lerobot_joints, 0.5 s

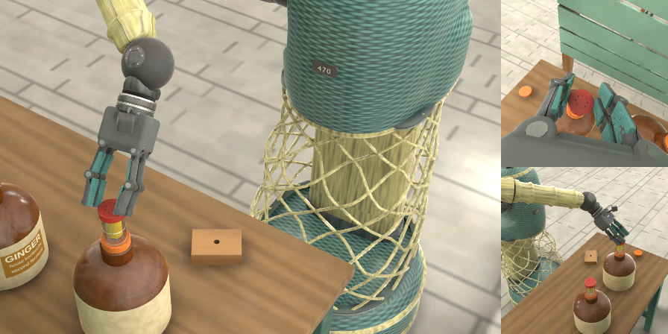R joints 135 31 48 110 73 44 78, 843 -76 1065, 71 13 -69, 17 -99 -1, 45. Torso joints 537. Camera 1518 571 1970, -64 -37 -67, -51 86 2
{"j1.pos": 135.4, "j2.pos": 31.2, "j3.pos": 48.0, "j4.pos": 110.0, "j5.pos": 72.8, "j6.pos": 43.7, "j7.pos": 78.5, "grip.pos": 40, "t1.pos": 536.7}

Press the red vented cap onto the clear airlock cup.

{"j1.pos": 134.4, "j2.pos": 31.2, "j3.pos": 47.9, "j4.pos": 109.9, "j5.pos": 72.0, "j6.pos": 43.2, "j7.pos": 79.2, "grip.pos": 31, "t1.pos": 536.7}
